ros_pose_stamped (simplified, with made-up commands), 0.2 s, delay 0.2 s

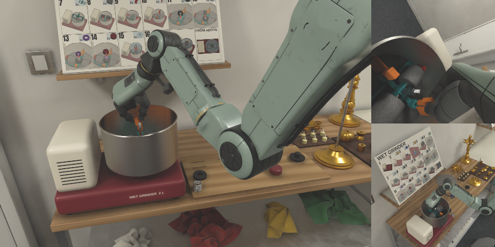R 642 -219 217, 19 -42 -89, 79 61 -12, 1, tips 21 41 148, 22 67 150, 8 54 76, -13 52 68. Base. Camera 115 381 562, 45 -78 -43, -87 -49 -3
pose: {position: {x: 0.6422, y: -0.2189, z: 0.2173}, orientation: {x: 0.417, y: 0.877, z: -0.155, w: 0.182}}
gripper: {position: 0.0005}
thumb: {thumb_x: 0.0214, thumb_y: 0.0413, thumb_z: 0.1479}
index: {index_x: 0.0218, index_y: 0.0673, index_z: 0.1495}
middle: {middle_x: 0.0083, middle_y: 0.0545, middle_z: 0.0756}
ring: {ring_x: -0.0135, ring_y: 0.0516, ring_z: 0.0675}
base: {forward: 0.0000, left: 0.0000, turn_left: 0.000}

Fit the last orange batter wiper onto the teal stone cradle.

pose: {position: {x: 0.6459, y: -0.2251, z: 0.2109}, orientation: {x: 0.363, y: 0.895, z: -0.157, w: 0.208}}
gripper: {position: 0.0000}
thumb: {thumb_x: 0.0284, thumb_y: 0.0773, thumb_z: 0.1309}
index: {index_x: 0.0293, index_y: 0.0327, index_z: 0.1313}
middle: {middle_x: 0.0083, middle_y: 0.0545, middle_z: 0.0754}
ring: {ring_x: -0.0135, ring_y: 0.0516, ring_z: 0.0676}
base: {forward: 0.0002, left: 0.0000, turn_left: 0.000}
